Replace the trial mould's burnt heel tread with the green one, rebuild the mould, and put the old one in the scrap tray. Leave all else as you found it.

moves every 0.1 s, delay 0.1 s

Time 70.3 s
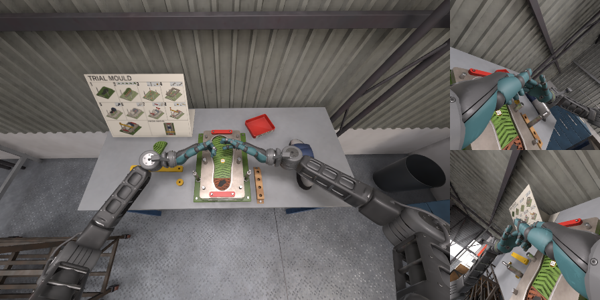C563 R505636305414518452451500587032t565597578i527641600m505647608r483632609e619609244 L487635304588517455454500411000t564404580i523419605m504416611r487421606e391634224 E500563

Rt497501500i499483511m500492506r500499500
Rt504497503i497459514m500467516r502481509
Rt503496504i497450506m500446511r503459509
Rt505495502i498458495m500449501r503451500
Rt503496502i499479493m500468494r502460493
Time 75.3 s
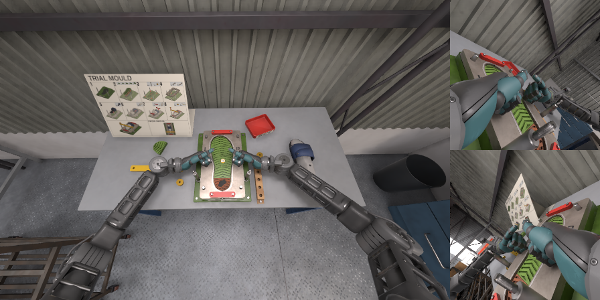C563 R503652304414516451450500587000t554600578i523547557m505545557r488544560e610624238 L488652304587516454453500412000t555400578i523453557m505453560r488455566e397638223 E500563

Rr500501496 Lm500498495r500500495
R506499502501502499500r500501496 L496499501r500500495
R507498503r500501496 L494499502501499501500m500498495r500500495
R507498504502502498500r500501496 L493498503
R508497505 L492497504502498502500m500498495r500500495
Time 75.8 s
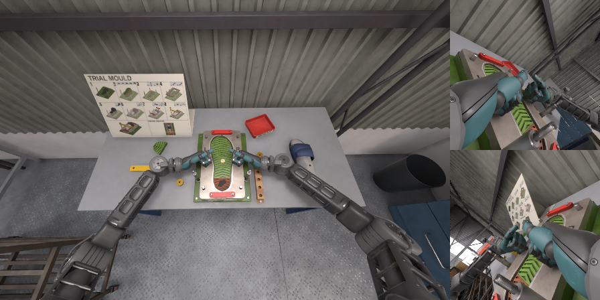C563 R503652304415516451450500587000t554600578i523547557m505545555r488544558e610624238 L488652304587516453452500412000t555400578i523453556m505454558r488456564e397638223 E500563

R509496506r500501496 L491496505
R510494507 L490495506
R510492508 L490492506m500498495r499499495
R510489508 L490489506
R510487507 L490487506
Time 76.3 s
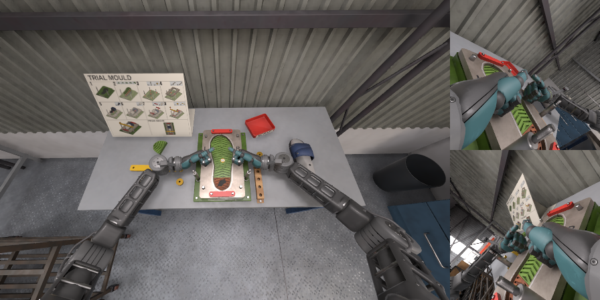C563 R503651305415516450449500586000t554600578i523547557m505545555r488544558e610624239 L488650304586515452452501412000t555400578i523453556m505454557r488457563e397638224 E500563

R510486507 L490485506502497502500r500499495
R510485508 L490485506
R510485508 L490485506
R510487508 L490487506r500499495
L490491506m500498495
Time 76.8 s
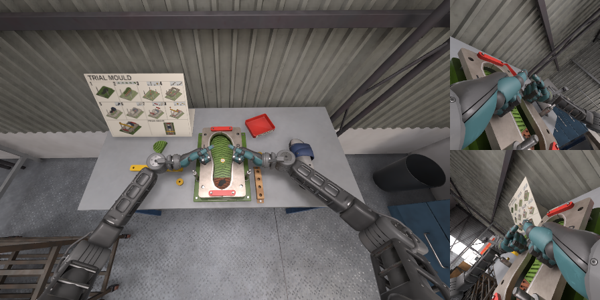C563 R503645305415516450449500586000t554600578i523547557m505545555r488544558e611622239 L488645304586515452451500413000t555400578i523453556m505454557r488457562e396637224 E500563

hold
hold
Lr500499495
hold
R510494508 L490494507
R510490508 L490489507
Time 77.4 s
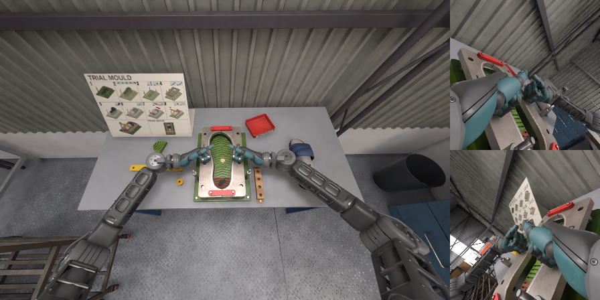C563 R503644305415516450449500586000t554600578i523547557m505545555r488544558e612622239 L488644304586515452451501413000t555400578i523453556m505455556r488457562e395637224 E500563

R510485508 L490485506
R510483508m500503497 L490483506r500499495
R510485507 L490484506e486490500
R510490507502504498500
Rr500501495
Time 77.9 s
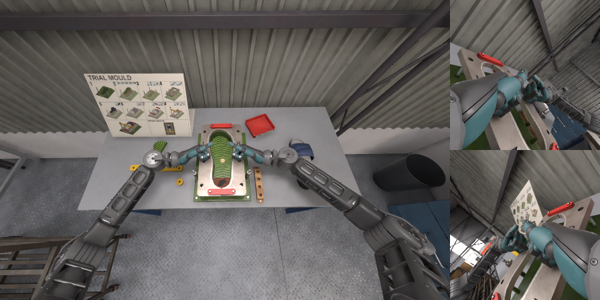C563 R503639304415516450449500586000t554600578i523547557m505545555r488544558e613620240 L488639304586515452451501413000t555400578i523453556m505455556r488457561e393635225 E500563

hold
hold
hold
R511496519 L491495517
R512496530 L491495528
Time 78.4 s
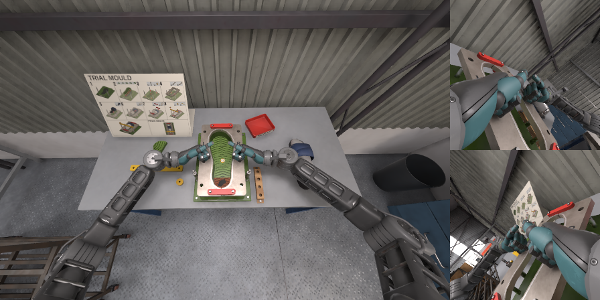C563 R503639305415515450449499586000t554600578i523547557m505545555r488543558e613620240 L488639304586515452451500413000t555400578i523453556m505455556r488457561e393635226 E500563

R511495538 L491495536
R510495539e494492518 L489495538
R510498536504503497500 L489497535504496503500
R510499533505504497500 L489499531505496503500
R510501531506504497500 L489501529507497503500r499499495
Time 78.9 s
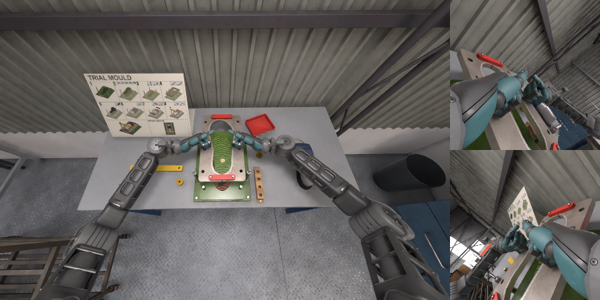C563 R503639320415516450449498586000t554600578i523547557m505545555r488543558e606620248 L488639319586516452451502413000t555400578i523453556m505455556r488457561e400634237 E500563

R511503529508504497500 L489503527508497502500
R511504527509504497500 L489503526508496502500
R511504524508504497500 L489504522508496503500r500499495
R510503518 L489503516
R511501512 L489502510
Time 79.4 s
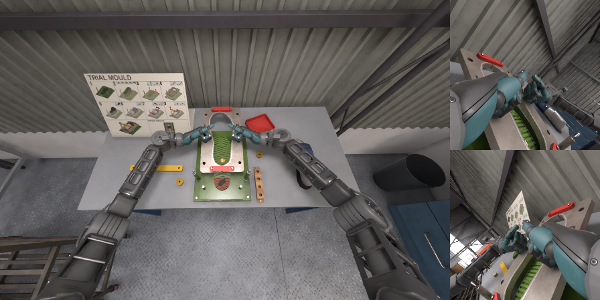C563 R503644330415521452449490585000t554600578i523547557m505545555r488543558e597622254 L488643329586520454451510413000t555400578i523453556m505455556r488458561e408633245 E500563

R511500508503504498500 L490500507
R510499507 L490499505r500499495
R509499506 L491499505
R509499505 L492499504502497502500
R509500504 L493500503r500499495
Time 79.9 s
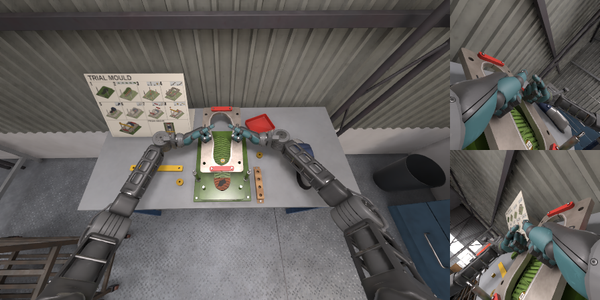C563 R503645330415521453450488586000t554600578i523547557m505544554r488543558e595623254 L488645329587521455452511413000t555400578i523453556m505455555r488458560e409634245 E500563

R507500504 L493501502
R506500503 L494501502
R506500503 L495501501r500499495
R505500502r500502496 L496501501
R504500502 L497501501
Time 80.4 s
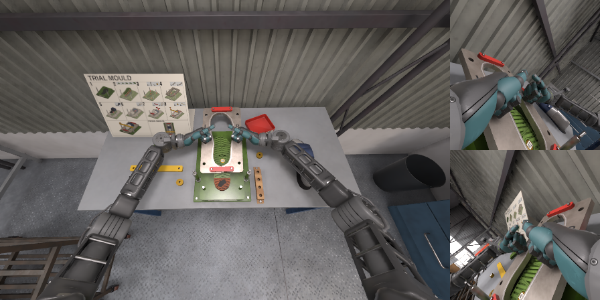C563 R502646330414522454451488586000t554600578i523547557m505544554r488543557e596623253 L489645329587522456452512413000t555400578i523453556m505456554r488458558e409634244 E500563

R503500502 L497500501r500499495
R503500502r499502496 L498500501
R503500501
Rr499502496 Lr499498495
Rr500502496
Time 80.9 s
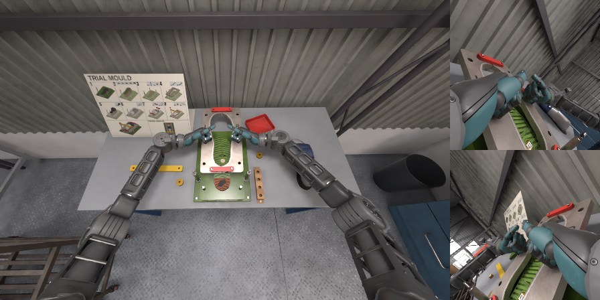C563 R502646330414523455451488587000t554600578i523547557m505544553r488543556e596623253 L489645329587522456453512412000t555400578i523453556m505456553r488458557e409634244 E500563

hold
Ri501502496m500503496 Li500498496m500497496
Rt503499500i500499504m500499507r500500506 Lt502501500i500501504m500500507r500500506
Rt507497501i499504526m500504530r500506528 Lt505502501i499496526m500496530r501493524
Rt509496501i499518540m500521548r500517538 Lt506503501i499482540m500479548r500480540
Rt508496501i500519534m500531543r500522534 Lt508504501i500479535m500473543r499475536
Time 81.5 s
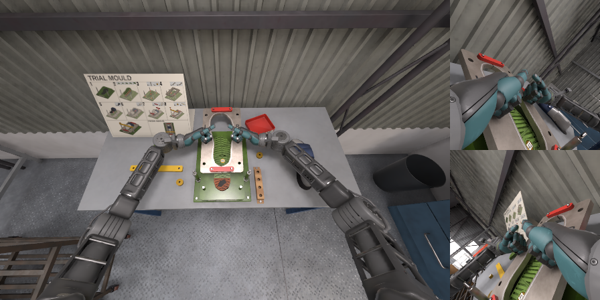C563 R503646330414523455452488587000t557599578i522545562m505542561r488541564e597623253 L489645329587523457453511412000t556400578i523455562m505458561r488459563e408634244 E500563

Ri501515516m500523523r500518517 Lm500475522r499476522
Rt502499501i500509506m500512507r499511507 L500500499i500491506m500487508r500490506
Rr500504502 Lm500496502r500499500
Rr500502501 L500499500
R500495500 L500495500
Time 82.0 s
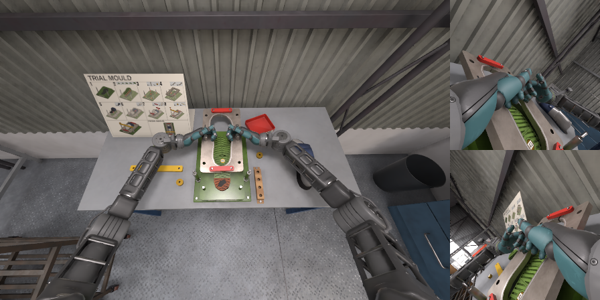C563 R503646330414523455452488587000t565596580i522566597m505570604r488565598e597623253 L488646329587523457454511412000t564404580i522433598m505430603r488434599e408634243 E500563

R500490500 L500490500
R500484500e507491503 L500484500
R500480500 L500480501
R500473501 L500474501
R502471501 L498470500e488492503
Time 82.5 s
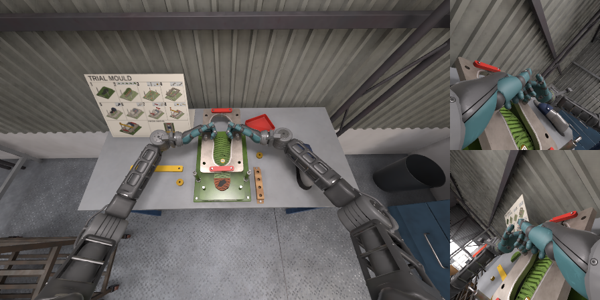C563 R503640330414524455452488587000t564596580i522567598m505570604r488565598e600620253 L488639329587523457454511412000t564404580i522433598m505430604r487435598e406633244 E500563

R511474500 L489473500e485491502
R519480500 L480480500
R521487500 L479487499
R518492500 L483492499
R511496500 L489496500
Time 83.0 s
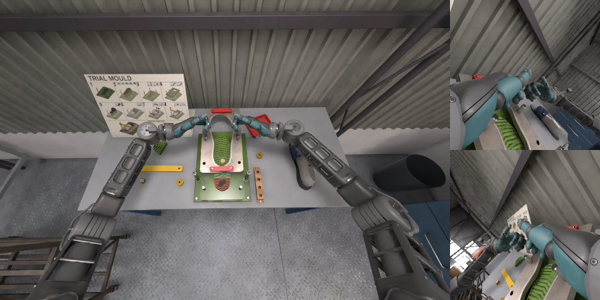C563 R510627330414524456452488587000t564596580i522567598m505570604r488565598e607615252 L481627329587523457454511412000t564404580i522433598m505430604r487435598e399629244 E500563

hold
R500500500
hold
hold
Lt507509506i500498508m500499502
Lt512537525i500487522m500492510r500506496
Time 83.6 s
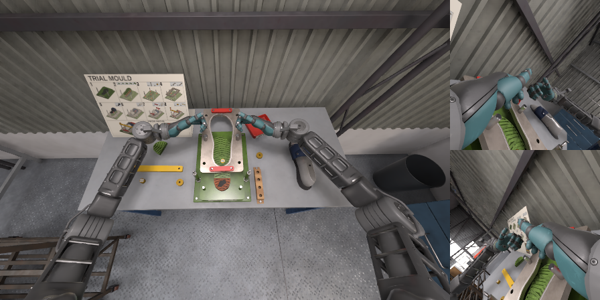C563 R512627330414523455452488587000t564596580i522567598m505570604r488565598e608614252 L479626329587523457454511412000t564404580i522433598m505430604r487435598e398629243 E500563

Lt495569540i501471526m500479518r501517489
Lt458590539i502467517m501470518r502523478
Lt445571523i501479505m501473511r502518477
Lt458547505i501490499m501483504r502509481
Lr501502491
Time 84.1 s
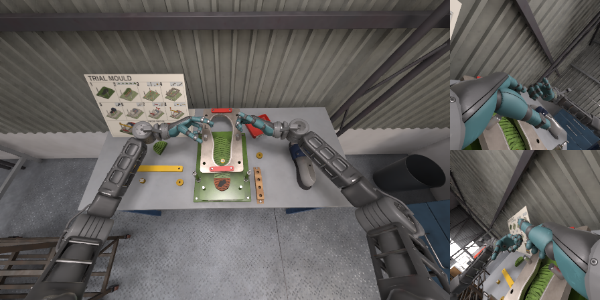C563 R512627330414523455452488587000t564596580i522567598m505570604r488565598e608614252 L479626329587523457454511412085t531498626i523398625m506398625r489458575e398629243 E500563

Lt491510497i500497499r500501494
Lt493503499
Rt502498501i500501502
Rt511481513i500506514m500503505r500498499
Rt508450531i500520525m500513513r500489493
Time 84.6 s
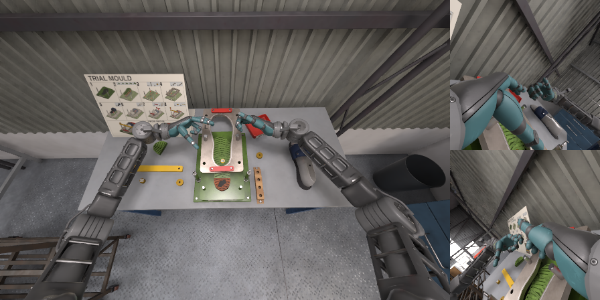C563 R512627330414523455452488587000t565595581i522568599m505570604r488565598e608614252 L479626329587523457454511412096t516512623i523397625m506394626r490460567e398629243 E500563

Rt482421542i501533523m501525519r501481483
Rt447412532i501528512m501532516r502479474
Rt444437515r502484479
Rt461464500i501507499r501493488
Rt485486497m500504500r500499494
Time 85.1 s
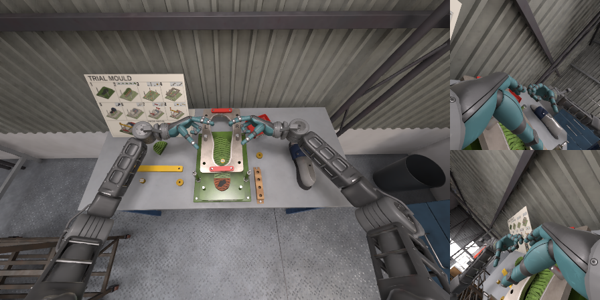C563 R512627330414523455452488587092t524496626i523603625m506604626r490541572e608614252 L479626329587523457454511412096t516512623i523397625m506394626r490460567e398629243 E500563

Rt495495498r500500495
hold
R499501498501498497500t499507501i500495501m500495500 L497501501501499502500t499495501i500504500m500505500
R495503491505493491500 L487504502503498507500i500504500
R491505485509489484500i500493501 L476508503505498512500
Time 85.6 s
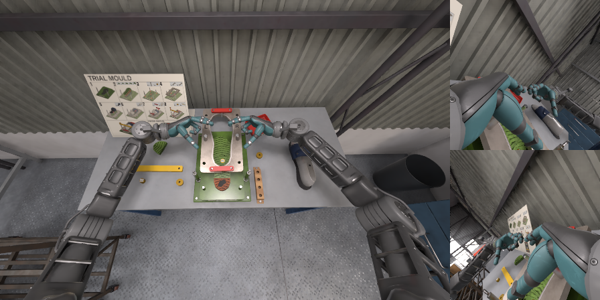C563 R512627329416527454449489586096t516491624i524603625m506604625r490540566e608614252 L478627329587526458454511412096t515510624i523400626m506396625r490460567e397629243 E500563

R488506480512486480500t499503501i500497501m501500500e504477514 L464512504507497519500t500495501i501498499m500505500
R488507478514484480500t500512502i500494501m500495500r500500499e502477515 L457514505509496523500t500496500
R488508477516483480500t499500500i500499500m500497500r501500500 L455515505509496524500i501496498
R487508476518483481500 L456516505509497525500t500490501i500497499m500504500r500500499
R487507476519483483500t500494499 L456516505509497525500t500501500i500492498m500501500
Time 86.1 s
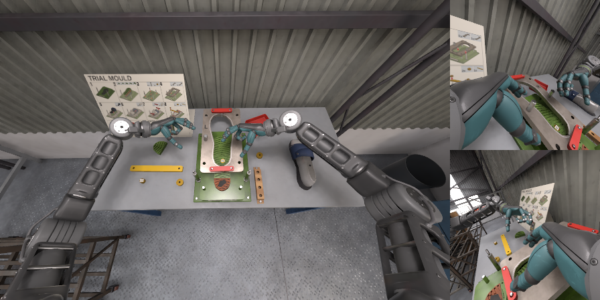C563 R507633318447566447424492565083t515500625i524597626m506598625r490540566e609604259 L456635332572562470457507410085t515503624i524405627m506402625r490460567e385620240 E500563

R487508476520483484500 L456516505509497525500t500502500i500496498
R487509475521483486500r499500500 L456516505509497525500
R488509474522483487500 L458516505508497525500m500499500e482480492
R488509474523482489500 L459517504508497525500i500498500
R488509474524482490500e499490505 L461516504507498523500i500501500
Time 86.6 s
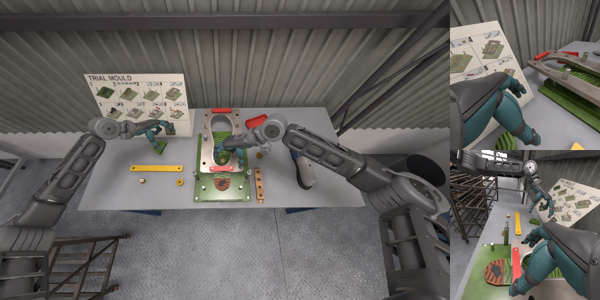C563 R501638305484594469406496535088t515495625i524598626m506599625r490540566e607597264 L431646336536592487460502408087t515504624i523401625m506403625r490460566e374609236 E500563

R489510473524482492500 L469513503506499518500
R490510474523483494500 L480508502504499512500
R491509476521484496500 L491505501502499506500
R493507481517487498500
R497504490509493499500
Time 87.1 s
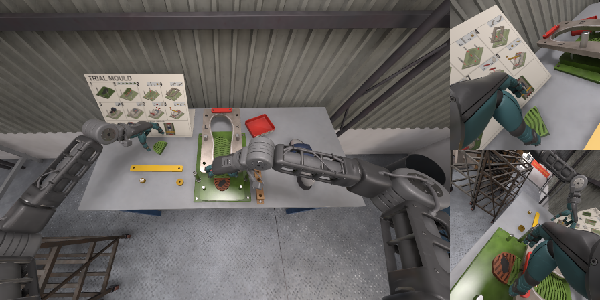C563 R496644293500600509400500503088t515495625i524598626m506599625r490540566e607595265 L418651338513599495462501408086t515504624i523402626m506403625r490460566e370605234 E500563

hold
R500500501
hold
hold
R499511501 L501511499500499501500
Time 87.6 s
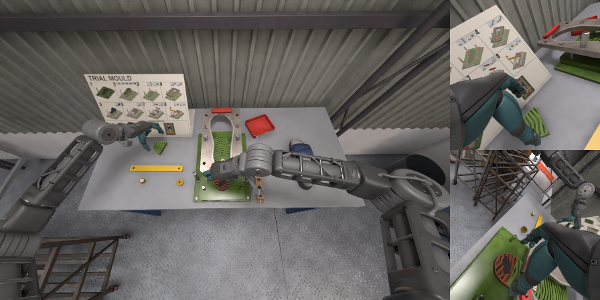C563 R496645291500599514400500499088t515495625i524598626m506599625r490540566e607595265 L418651338513599495462501408086t515504624i523402626m506403625r490460566e370605234 E500563

R499523501 L502522499500498501500
R499530500 L502530498499498500500
R499530500500499501500 L501531498
R500525501 L500525499
R501517500e499504499 L500516500
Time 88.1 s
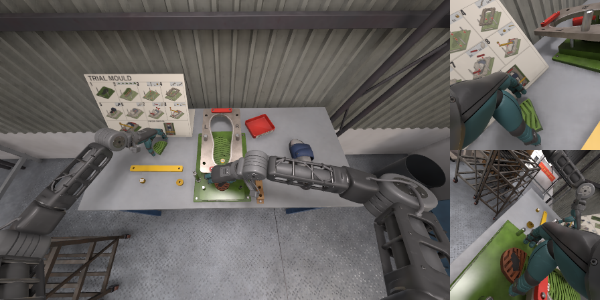C563 R495658292500599514400500498088t515495625i524598626m506599625r490540566e606600263 L419664337513599494464499407086t515504624i523402626m506403625r490460566e372609233 E500563

R500508500 L500508501
hold
R500501500
Rt500505500i500496500m500495500 Lt500495500i500504500m500505500
hold
Ri500495500m500495500 Li500504500
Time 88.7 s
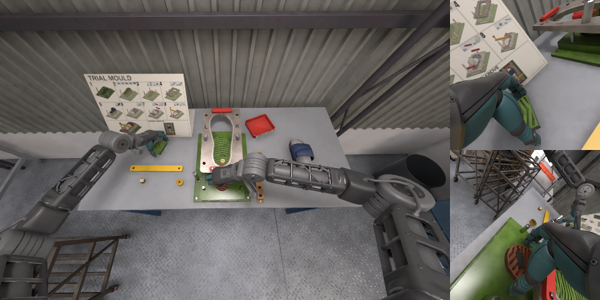C563 R495661292499599514400499498087t515496625i524598625m506598625r490540566e605601263 L419667337513599495464500407085t515503625i523403626m506403625r490460566e373611233 E500563

Rt500504500i500495500m500495500 Lt500496500i500504500m500505500
Rt500504500i500494500m500495500 Lt500496500i500504500m500505500
Rt500504500i500494500m500495500 Lt500496500i500504500m500505500
Rt500504500i500494500m500495500 Lt500496500i500504500m500505500
Rt500504500i500493501m500495500 Lt500496500i500504500m500505500
